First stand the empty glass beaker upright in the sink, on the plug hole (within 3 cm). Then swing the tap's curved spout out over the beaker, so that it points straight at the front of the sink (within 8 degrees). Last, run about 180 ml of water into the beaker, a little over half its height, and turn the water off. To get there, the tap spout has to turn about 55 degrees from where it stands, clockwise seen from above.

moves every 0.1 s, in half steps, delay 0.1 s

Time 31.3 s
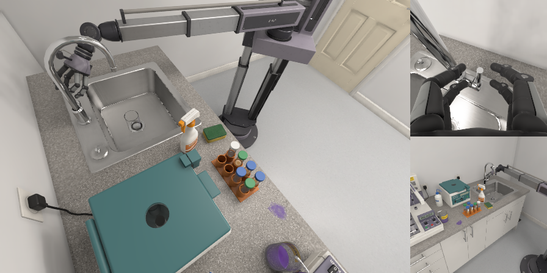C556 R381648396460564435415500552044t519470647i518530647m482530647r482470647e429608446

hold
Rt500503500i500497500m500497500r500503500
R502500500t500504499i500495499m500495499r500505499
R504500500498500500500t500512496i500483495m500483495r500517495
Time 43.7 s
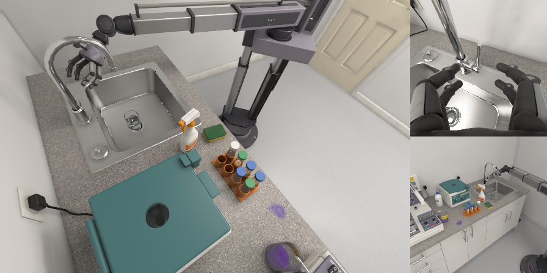C556 R394643416457557430415500553065t519459646i518540646m482540646r482459646e444608467

R536488552494500502500
R527492540496500502500
R520494529498500502500
R513496515
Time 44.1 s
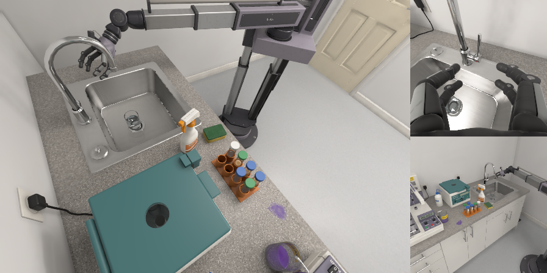C556 R400641425455554428415500553065t519459646i518540646m482540646r482459646e451608476

hold
hold
R498500500
hold
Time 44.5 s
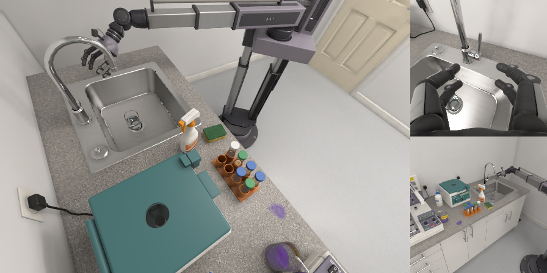C556 R401641425455554428415500553065t519459646i518540646m482540646r482459646e452608477

hold
hold
hold
hold
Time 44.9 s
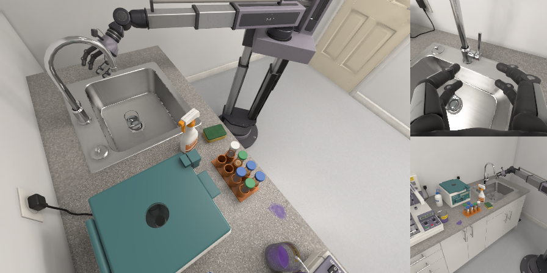C556 R401641425455554428415500553065t519459646i518540646m482540646r482459646e452608477

hold
hold
hold
hold
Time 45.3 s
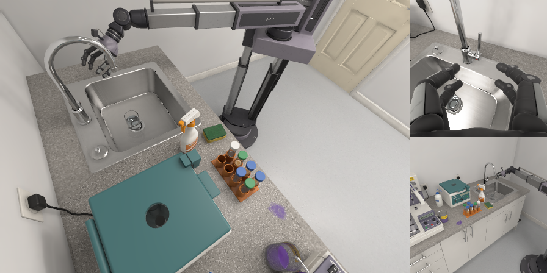C556 R401641425455554428415500553065t519459646i518540646m482540646r482459646e452608477

hold
hold
hold
hold
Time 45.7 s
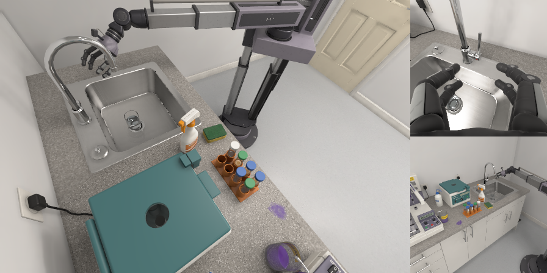C556 R401641425455554428415500553065t519459646i518540646m482540646r482459646e452608477

done
